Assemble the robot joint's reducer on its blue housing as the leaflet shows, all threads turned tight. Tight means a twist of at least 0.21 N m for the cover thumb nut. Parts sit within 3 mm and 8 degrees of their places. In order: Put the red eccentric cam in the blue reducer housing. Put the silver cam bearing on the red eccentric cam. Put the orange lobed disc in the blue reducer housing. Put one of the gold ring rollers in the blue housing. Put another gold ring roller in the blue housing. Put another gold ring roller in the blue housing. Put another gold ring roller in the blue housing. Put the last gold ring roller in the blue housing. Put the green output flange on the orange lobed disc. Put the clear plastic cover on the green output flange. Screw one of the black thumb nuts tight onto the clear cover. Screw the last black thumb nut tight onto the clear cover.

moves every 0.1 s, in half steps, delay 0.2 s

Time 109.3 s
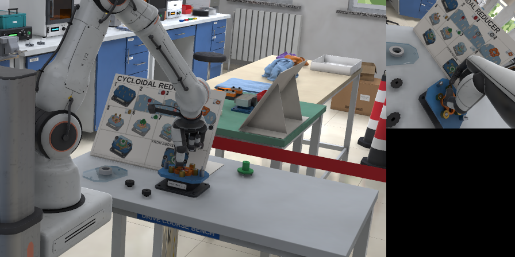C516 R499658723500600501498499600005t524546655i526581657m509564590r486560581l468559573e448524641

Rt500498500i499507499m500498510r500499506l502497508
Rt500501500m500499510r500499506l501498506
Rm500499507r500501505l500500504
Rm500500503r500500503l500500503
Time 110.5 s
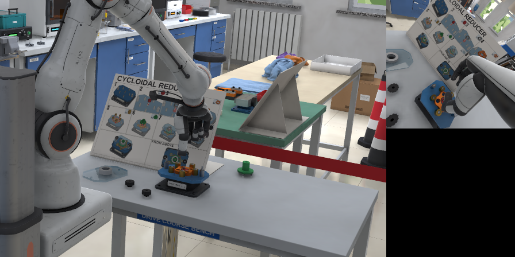C516 R503647722500600501507499600026t524533655i524600657m509561605r486558593l470555584e443521636

R558496485498542499500
R552496486499538498500
R545496488501534498500
R531498492501526498500
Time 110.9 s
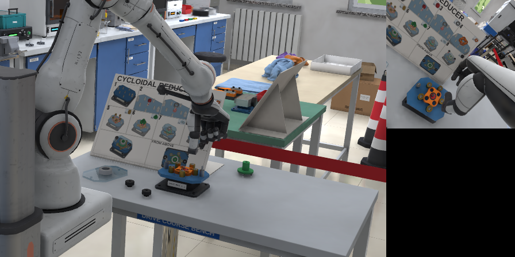C516 R514645720499600501534500594026t524533655i523600657m509561605r486557594l470556585e442521635

R520500495499516498500
R511498497499508498500
hold
hold
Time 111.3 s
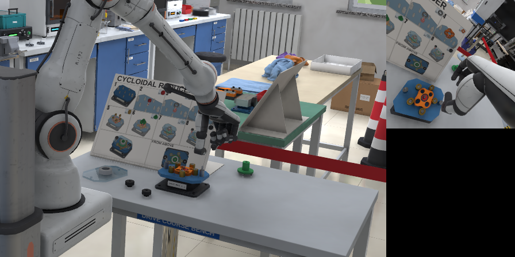C516 R522645718499600501553499585026t524533655i523600657m509561605r486557594l470556585e443521635

hold
hold
hold
hold
R508490509
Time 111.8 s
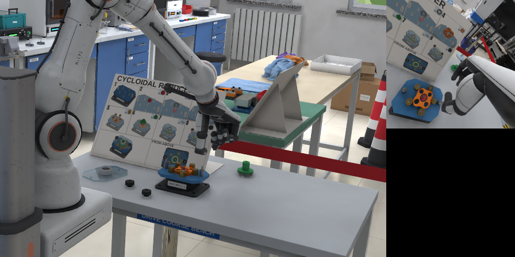C516 R522645718500600501553499585026t524533655i523600657m509561605r486557594l470556585e443521635

R519482520
R535494539500498500500
R549512554
R557524562500498500500
R560526565501496498500
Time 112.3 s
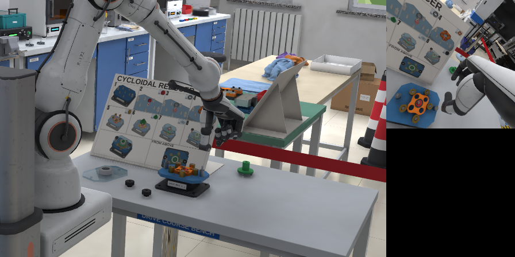C516 R527643723500600501553499585026t524533655i523600657m509561605r486557594l470556585e446522638

R560528565
R560528565502498499500
R560528567502498499500
R557528564503496497500
